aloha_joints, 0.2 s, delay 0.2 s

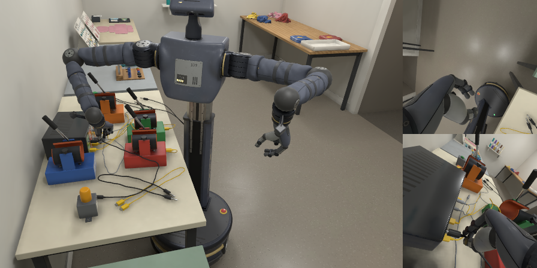R joints 76 76 -117 118 -96 89 37, 238 -406 892, 2 -10 -100, -99 -16 0, 1, tips 14 35 126, 24 51 126, 6 51 127, -10 40 66, -21 39 60. L joints 102 70 -95 96 -77 108 -65, 440 374 1132, -23 -63 -74, 13 -78 62, 28, tips 15 -25 125, 24 -68 126, 6 -68 126, -10 -40 66, -22 -39 59. Torso joints 792. Base. Camera 1341 370 1711, -83 -20 -52, -26 97 4
[1.772, 1.225, -1.664, 1.671, -1.340, 1.884, -1.130, 0.29, 0.015, -0.025, 0.125, 0.024, -0.068, 0.126, 0.006, -0.068, 0.126, -0.010, -0.040, 0.066, -0.022, -0.039, 0.059, 1.325, 1.335, -2.043, 2.063, -1.671, 1.558, 0.640, 0.01, 0.014, 0.035, 0.126, 0.024, 0.051, 0.126, 0.006, 0.051, 0.127, -0.010, 0.040, 0.066, -0.021, 0.039, 0.060, 0.792, 0.000, 0.000, 0.000]

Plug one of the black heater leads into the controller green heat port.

[1.772, 1.220, -1.664, 1.669, -1.339, 1.885, -1.127, 0.29, 0.015, -0.025, 0.125, 0.024, -0.068, 0.126, 0.006, -0.068, 0.126, -0.010, -0.040, 0.065, -0.021, -0.040, 0.058, 1.330, 1.351, -2.036, 2.015, -1.676, 1.568, 0.584, 0.00, 0.017, 0.063, 0.114, 0.020, 0.037, 0.120, 0.005, 0.037, 0.119, -0.010, 0.040, 0.061, -0.020, 0.039, 0.056, 0.792, 0.000, 0.000, 0.000]
